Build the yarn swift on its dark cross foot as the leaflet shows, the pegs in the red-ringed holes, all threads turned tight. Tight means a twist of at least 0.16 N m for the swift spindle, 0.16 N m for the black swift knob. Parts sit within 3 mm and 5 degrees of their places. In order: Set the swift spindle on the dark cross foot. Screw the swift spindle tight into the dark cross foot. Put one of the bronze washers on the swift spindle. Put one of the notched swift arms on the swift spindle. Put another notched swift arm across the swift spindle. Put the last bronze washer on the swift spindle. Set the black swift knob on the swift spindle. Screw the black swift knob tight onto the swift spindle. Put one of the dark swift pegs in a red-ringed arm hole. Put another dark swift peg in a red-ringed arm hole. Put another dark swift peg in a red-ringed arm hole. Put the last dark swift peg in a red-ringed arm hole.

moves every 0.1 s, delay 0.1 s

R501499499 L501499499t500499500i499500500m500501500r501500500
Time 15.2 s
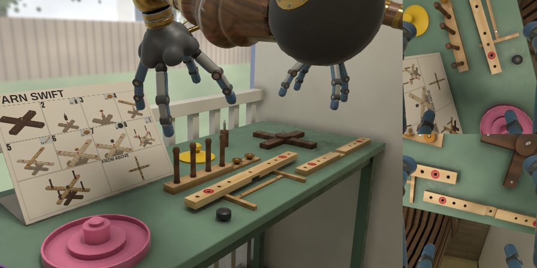C515 R589542528485599509596512525195t500390679i609500679m500609679r391500679e680495460 L489533450522592533594489468195t500610679i610500679m500390679r390500679e530493342

R497496498t500506500i494500500m500494500r506500500 L500497492500500502500t500494500i494500500m500506500r506500500
R491491496t500512500i489500500m500489500r511500500 L497495480501499506500t500488500i488500500m500512500r512500500
R489488494t500511500i489500500m500489500r511500500 L495492470501498509500t500489500i488500500m500512500r511500500
R491489495t500508500i489500500m500489500r511500500 L495490463501498510500t500492500i489500500m500511500r511500500
R493492496t500505500i489500500m500489500r511500500 L495490461500498511500t500495500i489500500m500511500r511500500e537513490
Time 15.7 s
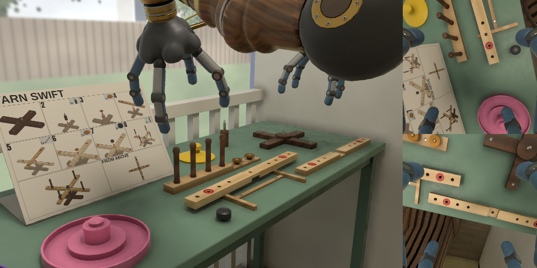C515 R585538527485599509596512525173t500403679i596500679m500596679r404500679e676497461 L487530439511593536595500470172t500596679i595500679m500405679r404500679e542498337

R496495497t500505500i489500500m500489500r511500500 L495490463500498511500t500495500i489500500m500511500r511500500e540513497
R499498499t500506500i489500500m500489500r511500500 L495491466500498510500t500494500i489500500m500511500r511500500e547513513
Rt500507500i489500500m500489500r511500500 L495492467499498510500t500493500i489500500m500511500r511500500e552512526
Rt500508500i489500500m500489500r511500500 L495492467499498510500t500492500i489500500m500511500r511500500
Rt500508500i489500500m500489500r511500500 L496491468499498509500t500491500i489500500m500511500r511500500
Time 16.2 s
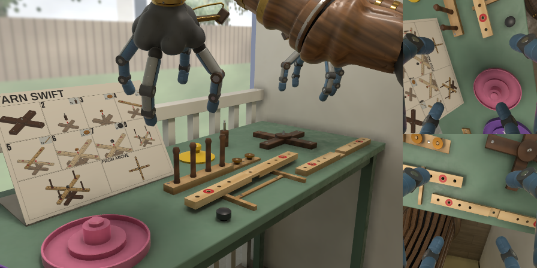C515 R584537526485599509596512525146t500414679i579500679m500579679r421500679e674498461 L482525420491592538594520474145t500586679i578500679m500422679r421500679e570505347

Rt500509500i489500500m500489500r511500500 L496491468499498509500t500491500i488500500m500512500r512500500e540501533
Rt500509500i489500500m500489500r511500500 L495492464499498511500t500491500i488500500m500512500r512500500e539498529
R500499498t500509500i488500500m500488500r512500500 L493490455500497514500t500491500i488500500m500512500r512500500
Rt500509500i488500500m500488500r512500500 L492488448500496515500t500491500i488500500m500512500r512500500
Rt500510500i488500500m500488500r512500500 L492487444500496516500t500489500i488500500m500512500r512500500
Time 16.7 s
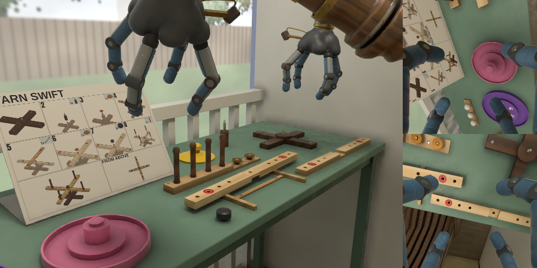C515 R583537527485599509596512525114t500428679i562500679m500562679r438500679e674498461 L478519399469587539589541478113t500572679i561500679m500439679r439500679e593503364

Rt500511500i487500500m500487500r513500500 L491487445500496516500t500488500i488500500m500512500r512500500
Rt500512500i487500500m500487500r513500500 L491488445500496516500t500488500i488500500m500512500r513500500
Rt500513500i487500500m500487500r513500500 L491488445500496516500t500487500i494500500m500506500r506500500
Rt500513500i487500500m500487500r513500500 L491488446500496516500t500487500i495500500m500505500r505500500
Rt500513499i494500499m500494499r506500499 L491488447500497516500t500495499m500502499r502500499
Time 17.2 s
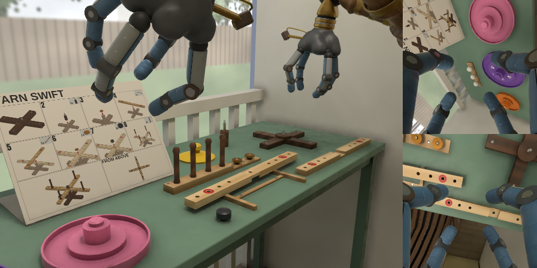C515 R584537527485599509596512525076t500447679i542500679m500542679r458500679e674498461 L471512370443573537574566484079t500551679i547500679m500453679r453500679e604500371

Rt500513499i493500499m500493499r507500499 L491488449500497516500t500495498i489500497m500511497r511500497e503498507
Rt500513500 L492489456501497514500t500498500i499500500m500501500r501500500e500498507
Rt500503498i491500497m500491497r509500497 L495493467501497510500t500497500i496500499m500503500r503500500
Rt500501500i499500500m500499500r501500500 L497496479500498506500t500491498i490500497m500510497r510500497
Rt500501500 L499498491t500498501i503500501m500497501r497500501
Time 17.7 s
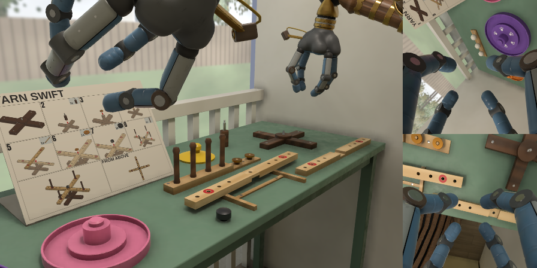C515 R583537526485599509596512525053t500460678i533500677m500533677r467500677e674498461 L467507349427559536559580488064t500545678i539500677m500461678r461500678e604500372

Rt500510498i491500497m500491497r509500497 L500499497500499501500t500500501
Rt500500501i501500501m500501501r499500501 Lm500492502r492500502
Rt500500501i499500500m500499500r501500500
Ri506500502m500506502r494500502
Li501500500
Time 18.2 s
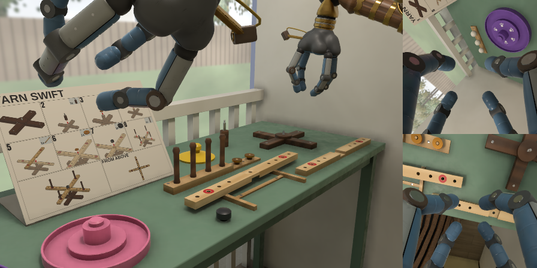C515 R583537526485599509596512525050t500464679i533500678m500533678r467500678e674498461 L467506349426558535558581488069t500545679i544500679m500456679r456500679e604500372

R501498498 L501499498
hold
R501499498
L501500499
hold
B500501499
B505506491
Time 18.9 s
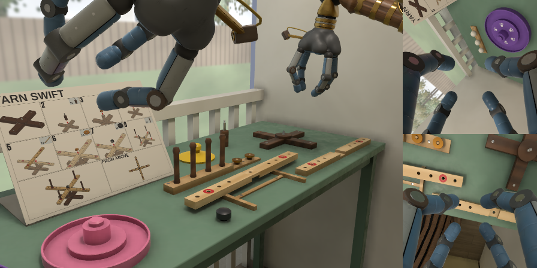C515 R584537526485599509596512525052t500464679i536500679m500536679r464500679e674497461 L467506349426558535558581488070t500545679i545500679m500455679r455500679e604500372

B515516475
B526527457
B533534446
B535536444
B532532450
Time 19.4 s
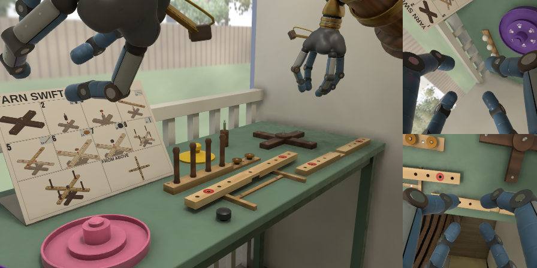C515 R587536524487598511599512511052t500464679i536500679m500536679r464500679e666497446 L447506365432558545556581481070t500545679i545500679m500455679r455500679e582500369

B524524463
B512512480
hold
hold
hold
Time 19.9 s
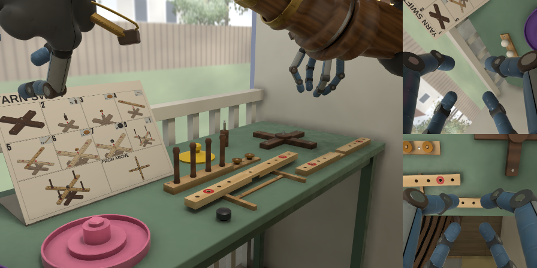C515 R588536524488599512599512502052t500464679i536500679m500536679r464500679e662497440 L434506378436558551554581475070t500545679i545500679m500455679r455500679e573499370

hold
hold
hold
hold
hold
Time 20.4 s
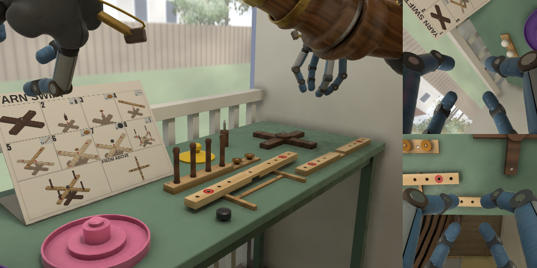C515 R588536524488599512599512502052t500464679i536500679m500536679r464500679e661498440 L433507378436558551554581475070t500545679i545500679m500455679r455500679e573500369

hold
R493502505500497500500
R481504511500494499500
R469507518499491498500
R463509523499488497500e448514521
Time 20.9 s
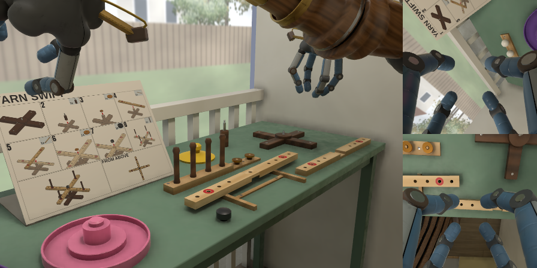C515 R583538528488599511599511508052t500464679i536500679m500536679r464500679e651501445 L434506378436558551554581475070t500545679i545500679m500455679r455500679e573500370

R462509523500488497500
R465508521500489497500
R468507520500489498500
R471506517500490498500
R472506516501491497500
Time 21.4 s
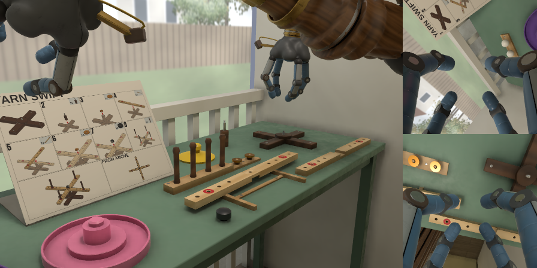C515 R564543540490599505595508530052t500464679i536500679m500536679r464500679e616505450 L434506378436558551554581475070t500545679i545500679m500455679r455500679e573500370

R471507518501490497500
R467508521501489497500
R464509524501488497500
R461509525500487497500
R459509527500487497500
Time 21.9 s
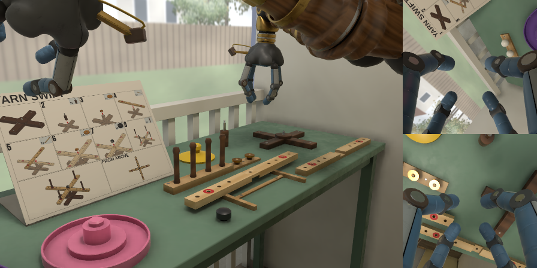C515 R545549551494600502587504549052t500464679i536500679m500536679r464500679e583498456 L434506378436558551554581475070t500545679i545500679m500455679r455500679e573500370

R459509528501487497500
R460510527501486497500
R463513524501487498500
R470515520501490499500
R484517512502494499500
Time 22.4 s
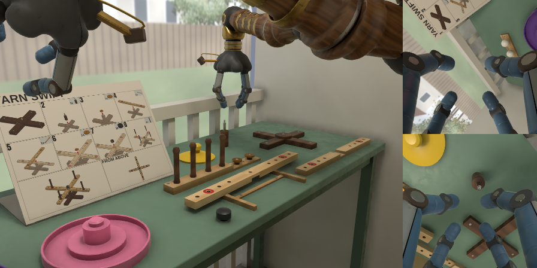C515 R524556566499600499572501569052t500464679i536500679m500536679r464500679e564486472 L434506378436558551554581475070t500545679i545500679m500455679r455500679e573499370

R495516504
R501509500
R501502500501500501500
hold
R501499499
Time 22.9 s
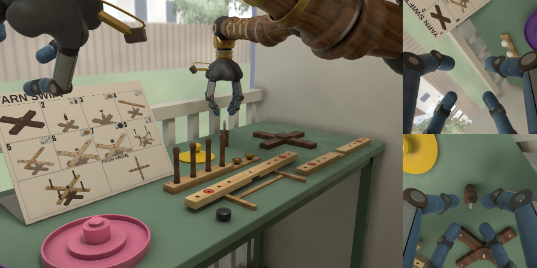C515 R521561568500600500570500572052t500464679i536500679m500536679r464500679e564485473 L434506378436558551554581475070t500545679i545500679m500455679r455500679e573499370

hold
hold
R504509500e497498502
R506519501
R504526500
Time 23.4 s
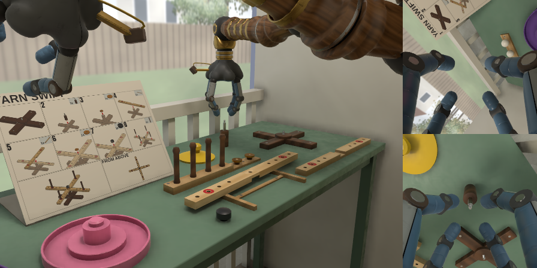C515 R522564568500600500570500572052t500464679i536500679m500536679r464500679e564485473 L434506378436558551554581475070t500545679i545500679m500455679r455500679e573500370

R502530500
R501531499
R501529499
R500524499
R501517499
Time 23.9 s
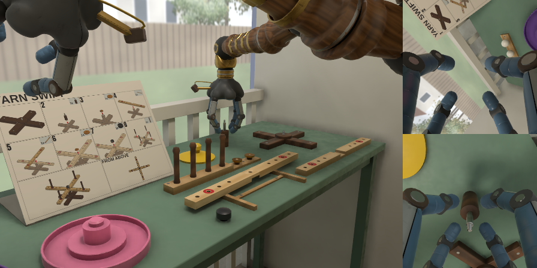C515 R522581568500600499570500572052t500464679i536500679m500536679r464500679e565485477 L434506378436558551554581475070t500545679i545500679m500455679r455500679e573500370

R501508499
hold
hold
Rt500503500i498500500m500498500r502500500
Rt500505500i496500500m500496500r504500500
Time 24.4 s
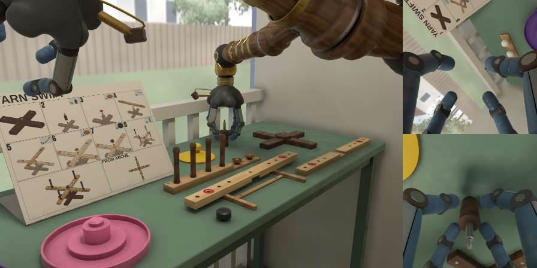C515 R522584568500600500570500572052t500464679i536500679m500536679r464500679e565485478 L434506378436558551554581475070t500545679i545500679m500455679r455500679e573500370

Rt500505500i496500500m500496500r504500500
Rt500505500i496500500m500496500r504500500
Rt500505500i496500500m500496500r504500500
Rt500505500i496500500m500496500r504500500
Rt500505500i495500500m500495500r505500500
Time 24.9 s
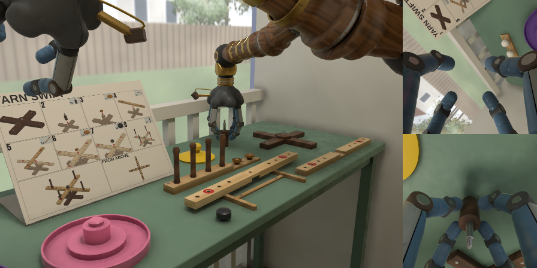C515 R522584568500600500570500572038t500472679i530500679m500530679r470500679e565485477 L434506378436558551554581475070t500545679i545500679m500455679r455500679e573500370

Rt500505500i495500500m500495500r505500500
Rt500505500i495500500m500495500r505500500
Rt500505500i495500500m500495500r505500500
Rt500500499i499500500m500500499r505500500
Rt500502499i498500499m500498499r501500499
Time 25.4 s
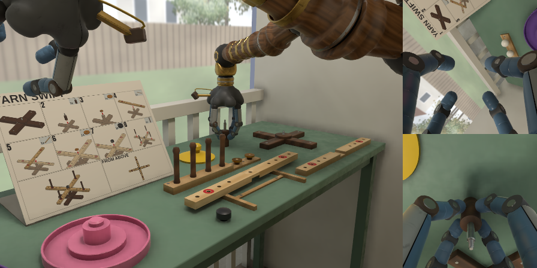C515 R522584568500600500570500572028t500478680i525500680m500525680r476500679e565485477 L434506378436558551554581475070t500545679i545500679m500455679r455500679e573500370

Rt500507497i492500496m500491496r507500496
Rt500512495i485500493m500485493r513500493
R501497499t500510495i486500493r512500494
R501488499
R502478499
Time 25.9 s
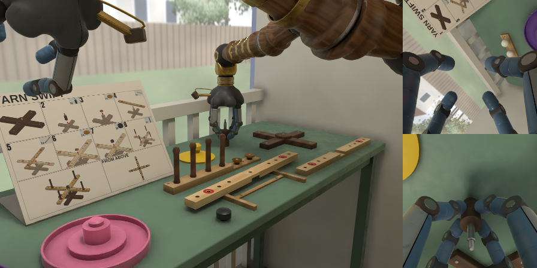C515 R522582569500600500570500572026t500479679i524500679m500525679r477500678e565485477 L434506378436558551554581475070t500545679i545500679m500455679r455500679e573500370

R508470501500497500500
R518466504500494500500t500510495i486499493m501484493r513500493
R532473507499490500500t500512494i484499492m501483491r515500492
R544483509499487500500t500513493i482500490m501481490r517500491
R549488511500486500500m500481490
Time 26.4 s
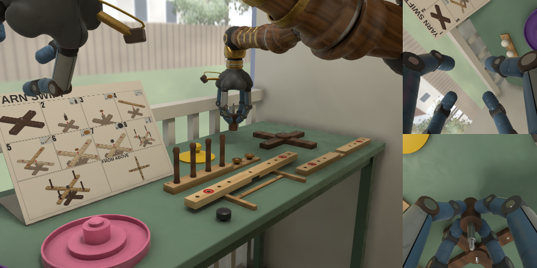C515 R535568571499600500559500581026t500479679i524500679m500524679r478500678e571489473 L434506378436558551554581475070t500545679i545500679m500455679r455500679e573500370

R549489512500486500500i482500491
R548488511499486499500m500482491
R548488510499486499500 L500500499
R547488511500485499500
R547488511500486500500
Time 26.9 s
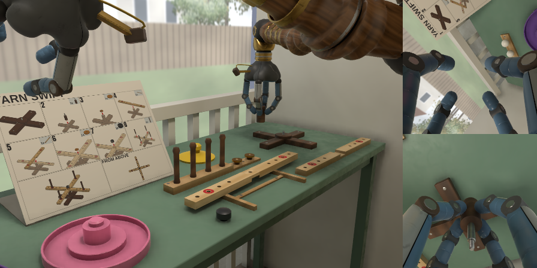C515 R561562578500600500534500594026t500479679i523500679m500524679r478500678e582493475 L434506378436558551554581475070t500545679i545500679m500455679r455500679e573500370

R545492509500487500500
R540498508500488499500
R525506505500492499500e504499505
R511512502
R502509500
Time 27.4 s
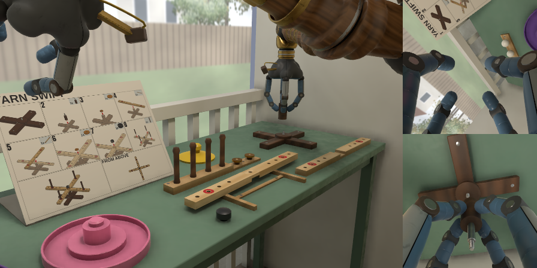C515 R578563582499600500517500599026t500479679i523500679m500524679r478500678e587494478 L434506378436558551554581475070t500545679i545500679m500455679r455500679e573499370

hold
R500498498501500500500
hold
hold
R502506498
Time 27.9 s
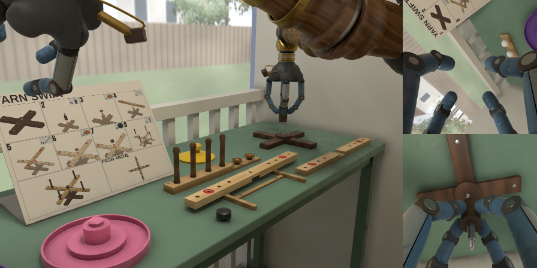C515 R578564582500600500517500599026t500479679i523500679m500524679r478500678e588495477 L434506378436558551554581475070t500545679i545500679m500455679r455500679e573499370

R504512497
R504513497
R504510496
R503505497
hold
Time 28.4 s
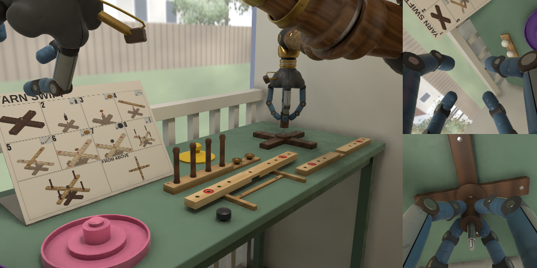C515 R580570581500600500517500599026t500479679i523500679m500524679r478500678e589495477 L434506378436558551554581475070t500545679i545500679m500455679r455500679e573499370

hold
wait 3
R499498499
hold
hold
hold
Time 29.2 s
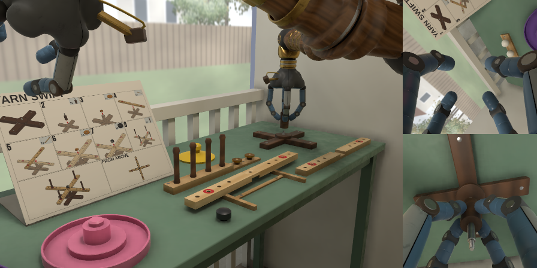C515 R580570581500600500517500599026t500479679i523500679m500524679r478500678e589495477 L434506378436558551554581475070t500545679i545500679m500455679r455500679e573499370

R500505499
R499511499
R500512499m501481491r516499492
R500510499
R500506498
hold
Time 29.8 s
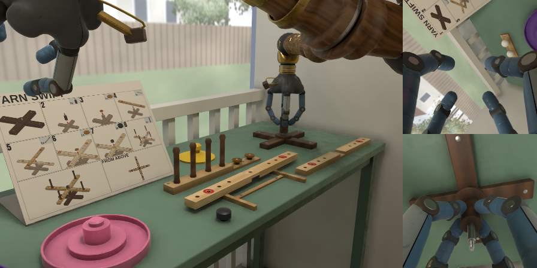C515 R579575581500600500517500599026t500479679i523500679m500524679r478500678e589495477 L434506378436558551554581475070t500545679i545500679m500455679r455500679e573499370

hold
hold
R500500499500521500500
R500500499500542500500
R500500499500550500500
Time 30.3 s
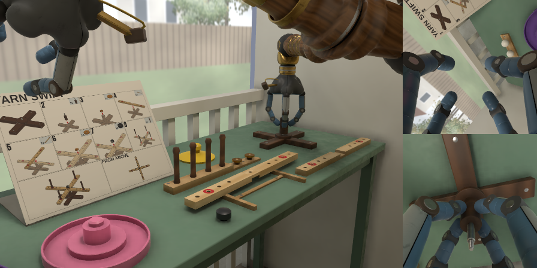C515 R579575581500600500538500593026t500479679i523500679m500524679r478500678e588495477 L434506378436558551554581475070t500545679i545500679m500455679r455500679e573499370

R500500499500551500500
R501500499500552500500e483494501
R501500499500553500500
R501500499500552500500
R501500499500552500500
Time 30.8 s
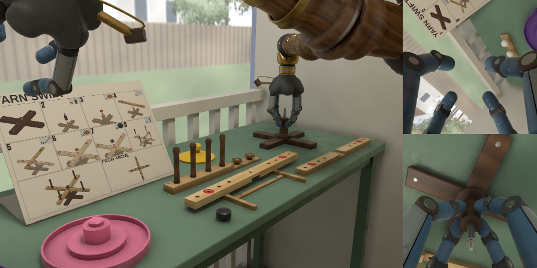C515 R579575581500600500598500521026t500479679i523500679m500524679r478500678e580492477 L434506378436558551554581475070t500545679i545500679m500455679r455500679e573500370

R501500498500552500500
R501500498500552500500
R501500498500552500500
R501500498499553500500e477486506
R501500498499554500500
